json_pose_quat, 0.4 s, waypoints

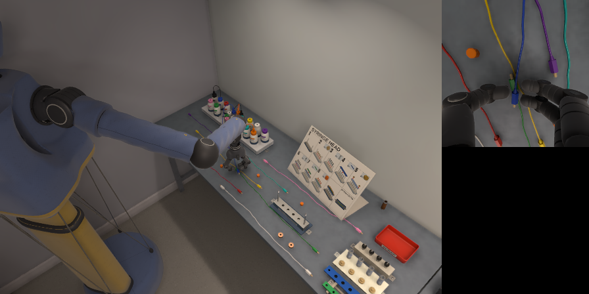R 456 -796 20, -1 1 -100, 48 -88 -1, 19, tips 0 -22 159, 15 20 160, -15 20 160. Base. Camera -709 -1126 1402, 67 24 -70, 23 -97 -10
{"arm": {"position": [0.456, -0.796, 0.020], "rotation": [0.004, -0.969, -0.247, 0.003], "gripper": 0.019, "thumb": [0.000, -0.022, 0.159], "index": [0.015, 0.020, 0.160], "middle": [-0.015, 0.020, 0.160]}, "base": [0.000, 0.000, 0.000]}

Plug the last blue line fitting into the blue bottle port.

{"arm": {"position": [0.456, -0.796, 0.016], "rotation": [0.002, -0.969, -0.247, 0.002]}}
